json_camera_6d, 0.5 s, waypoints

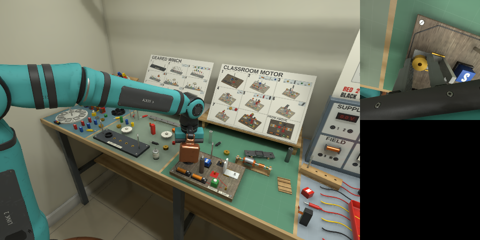R 35 144 812, 0 87 48, 100 0 0, 25. Camera 558, 1 -87 -49
{"arm": {"position": [0.035, 0.144, 0.812], "rotation": [-0.002, -0.485, 0.875, 1.000, 0.000, 0.003], "gripper": 0.025}}

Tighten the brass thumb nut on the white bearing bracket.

{"arm": {"position": [0.034, 0.143, 0.812], "rotation": [0.430, -0.439, 0.789, 0.903, 0.216, -0.372], "gripper": 0.000}}
